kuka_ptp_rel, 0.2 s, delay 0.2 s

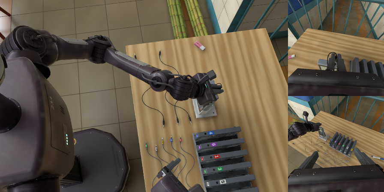R joints 1 101 35 137 -66 13 -58, 444 -230 483, 61 31 -73, 48 -88 3, 110. L joints 39 20 -51 90 4 -66 -130, 687 63 256, 82 3 -57, 3 -100 0, 6. Torso joints 830. Base. Camera 319 -222 1141, 8 35 -93, 97 -23 0

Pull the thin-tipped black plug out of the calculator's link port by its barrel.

R: PTP_REL {A1 -0.01, A2 0.04, A3 0.01, A4 0.02, A5 0.03, A6 0.00, A7 0.05}
L: PTP_REL {A1 -0.26, A2 0.26, A3 0.57, A4 0.24, A5 -0.45, A6 0.11, A7 -0.03}
L: GRIP(0.4)
